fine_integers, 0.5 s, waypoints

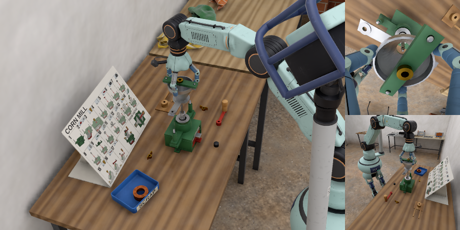R 601 73 1100, 0 -1 -100, 42 -91 1, 91, tips 0 -51 146, 48 27 146, -47 27 147. Base. Camera -318 901 2075, 56 -48 -67, -68 -73 -6
60054,7331,110041,30604,6781,-102,9081,0,-5117,14607,4813,2741,14647,-4656,2668,14653,0,0,0

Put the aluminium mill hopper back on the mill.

60031,7347,105972,30601,6768,-38,7663,0,-610,13076,-740,-700,11848,864,-439,11873,-64,-5,0
